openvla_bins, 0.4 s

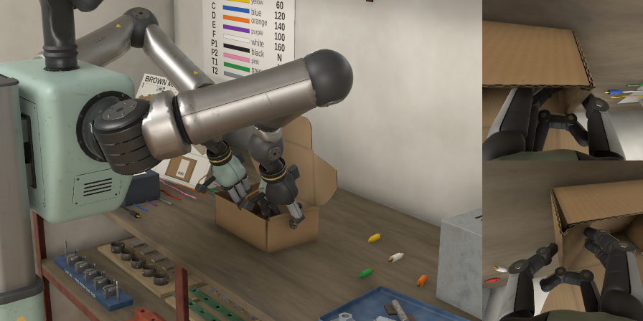R 110 137 1816, 25 72 65, -60 -42 69, 43, tips 0 -16 144, 23 42 148, 0 44 146, -23 -22 97. L -3 106 1999, 30 76 58, -59 -33 74, 5, tips 0 16 148, 23 -6 142, 0 -6 147, -23 25 82. Base. Camera 1591, -1 -96 -30

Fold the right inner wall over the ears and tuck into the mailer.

128 128 128 128 128 128 26 128 138 128 129 119 128 128 114 128 128 128 128 128 128 128 128 128 128 0 128 128 128 128 128 128 128 128 128 128 128 128 128 128 128
